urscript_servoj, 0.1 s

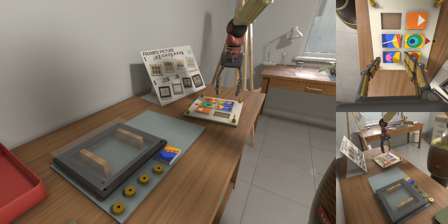R joints 53 28 27 79 0 46 46, 420 -513 932, 0 0 -100, 99 -15 0, 74. Torso joints 249. Base. Camera 490 336 1218, 24 -86 -44, -97 -26 -1
servoj([0.9226, 0.4939, 0.4677, 1.3791, 0.0051, 0.7958, 0.7953])
rq_move(113)
set_torso([0.249])
set_base([0.000, 0.000, 0.0000])

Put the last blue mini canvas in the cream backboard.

servoj([0.8490, 0.4315, 0.4797, 1.4377, 0.0020, 0.7980, 0.7228])
rq_move(96)
set_base([0.000, 0.000, -0.0001])
